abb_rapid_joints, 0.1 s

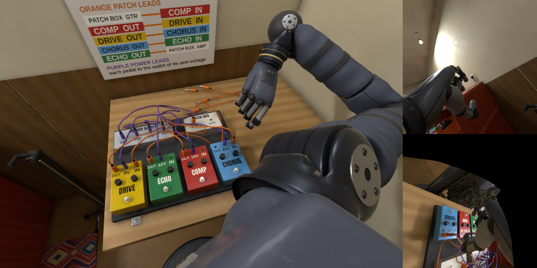R joints -50 66 69 122 135 -107 -101, 241 -374 191, 20 26 -94, -54 83 12, 33, tips 15 13 110, 15 80 110, 7 43 74, -10 40 66, -21 39 59. L joints -1 65 -13 139 153 49 -97, 521 285 229, 86 0 -50, -50 0 -86, 33, tips 15 -13 110, 15 -80 110, 7 -43 74, -10 -40 66, -21 -39 60. Torso joints 655. Base. Head -46 52. Camera 102 -54 539, 43 -44 -79, -72 -69 0
T_ROB_R: MoveAbsJ [-50.2,65.6,69.4,122.0,134.8,-107.1,-101.1], vmax, fine, tool0;
T_ROB_R: g_MoveTo 33.4;
T_ROB_R: Set_thumb [15.0,13.3,109.6];
T_ROB_R: Set_index [15.4,80.2,110.1];
T_ROB_R: Set_middle [6.5,43.3,73.9];
T_ROB_R: Set_ring [-9.6,40.2,65.8];
T_ROB_R: Set_little [-21.0,39.0,59.3];
T_ROB_L: MoveAbsJ [-1.0,64.9,-13.0,139.2,152.9,48.9,-97.5], vmax, fine, tool0;
T_ROB_L: g_MoveTo 33.4;
T_ROB_L: Set_thumb [14.9,-13.2,109.7];
T_ROB_L: Set_index [15.2,-80.1,110.4];
T_ROB_L: Set_middle [6.6,-43.1,74.0];
T_ROB_L: Set_ring [-9.9,-40.3,66.2];
T_ROB_L: Set_little [-21.5,-38.9,59.7];
Set_torso [654.7];
Set_base [0.0,0.0,0.0];
Set_head [-46.1,51.9];

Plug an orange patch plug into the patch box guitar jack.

T_ROB_R: MoveAbsJ [-43.6,68.7,60.6,119.6,133.1,-101.4,-88.9], vmax, fine, tool0;
T_ROB_R: g_MoveTo 33.5;
T_ROB_R: Set_thumb [15.0,13.7,109.5];
T_ROB_R: Set_index [15.2,80.8,110.4];
T_ROB_R: Set_middle [6.5,43.8,73.4];
T_ROB_R: Set_little [-20.8,39.0,59.0];
T_ROB_L: MoveAbsJ [-0.9,65.0,-13.1,139.2,153.0,49.0,-97.6], vmax, fine, tool0;
T_ROB_L: g_MoveTo 34.0;
T_ROB_L: Set_thumb [15.0,-13.3,109.8];
T_ROB_L: Set_index [14.7,-80.7,110.2];
T_ROB_L: Set_middle [6.6,-43.1,74.1];
T_ROB_L: Set_ring [-10.0,-40.2,65.7];
T_ROB_L: Set_little [-21.4,-39.1,59.8];
